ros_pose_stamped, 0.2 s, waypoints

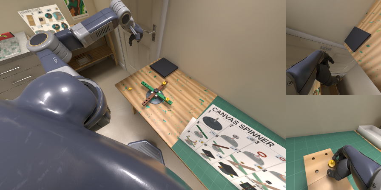R 440 -685 36, 34 19 -92, 49 -87 0, 24, tips 15 20 124, 15 74 125, 7 43 74, -10 40 66, -21 39 60. L 583 437 335, 12 40 -91, -96 27 -1, 30, tips 15 -16 124, 15 -77 125, 6 -44 74, -10 -40 66, -21 -39 60. Base. Head 34 57. Camera 90 39 677, 45 30 -84, 56 -83 0
right_pose: {position: {x: 0.4399, y: -0.6853, z: 0.0362}, orientation: {x: -0.948, y: -0.250, z: -0.191, w: 0.051}}
right_gripper: {position: 0.0238}
right_thumb: {thumb_x: 0.0148, thumb_y: 0.0200, thumb_z: 0.1244}
right_index: {index_x: 0.0151, index_y: 0.0740, index_z: 0.1250}
right_middle: {middle_x: 0.0067, middle_y: 0.0435, middle_z: 0.0737}
right_ring: {ring_x: -0.0098, ring_y: 0.0401, ring_z: 0.0659}
right_little: {little_x: -0.0212, little_y: 0.0386, little_z: 0.0596}
left_pose: {position: {x: 0.5827, y: 0.4370, z: 0.3351}, orientation: {x: -0.593, y: 0.776, z: 0.127, w: 0.176}}
left_gripper: {position: 0.0297}
left_thumb: {thumb_x: 0.0155, thumb_y: -0.0159, thumb_z: 0.1243}
left_index: {index_x: 0.0148, index_y: -0.0773, index_z: 0.1252}
left_middle: {middle_x: 0.0062, middle_y: -0.0439, middle_z: 0.0737}
left_ring: {ring_x: -0.0100, ring_y: -0.0402, ring_z: 0.0659}
left_little: {little_x: -0.0212, little_y: -0.0387, little_z: 0.0597}
base: {forward: 0.0000, left: 0.0000, turn_left: 0.000}
head: {pan: 0.596, tilt: 1.000}

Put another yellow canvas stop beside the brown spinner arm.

right_pose: {position: {x: 0.4400, y: -0.6855, z: 0.0361}, orientation: {x: -0.948, y: -0.250, z: -0.191, w: 0.051}}
right_gripper: {position: 0.0174}
right_thumb: {thumb_x: 0.0148, thumb_y: 0.0250, thumb_z: 0.1244}
right_index: {index_x: 0.0151, index_y: 0.0700, index_z: 0.1250}
right_middle: {middle_x: 0.0066, middle_y: 0.0433, middle_z: 0.0733}
right_ring: {ring_x: -0.0099, ring_y: 0.0400, ring_z: 0.0658}
right_little: {little_x: -0.0206, little_y: 0.0387, little_z: 0.0590}
left_pose: {position: {x: 0.5829, y: 0.4368, z: 0.3350}, orientation: {x: -0.593, y: 0.776, z: 0.127, w: 0.176}}
left_thumb: {thumb_x: 0.0155, thumb_y: -0.0156, thumb_z: 0.1243}
left_index: {index_x: 0.0148, index_y: -0.0769, index_z: 0.1252}
left_middle: {middle_x: 0.0064, middle_y: -0.0438, middle_z: 0.0734}
left_ring: {ring_x: -0.0101, ring_y: -0.0404, ring_z: 0.0658}
left_little: {little_x: -0.0209, little_y: -0.0386, little_z: 0.0597}
